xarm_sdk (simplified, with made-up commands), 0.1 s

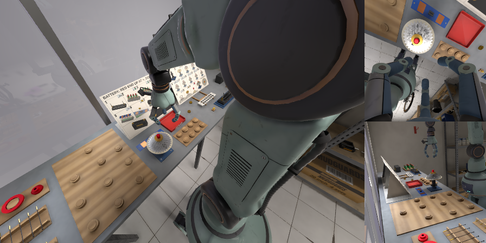R 324 -103 268, -1 0 -100, -14 -99 0, 59, tips 0 -38 147, 32 19 146, -32 19 146. Base. Camera 22 149 673, 42 -52 -74, -77 -63 0
arm.set_servo_cartesian([324.2, -102.7, 267.8, 179.9, 0.4, -7.8])
arm.set_gripper_position(355)
arm.move_thumb(0.0, -37.8, 146.7)
arm.move_index(32.5, 19.0, 146.5)
arm.move_middle(-32.5, 19.0, 146.4)
base.move(0.0, 0.0, 0.0)

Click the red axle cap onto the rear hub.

finish()
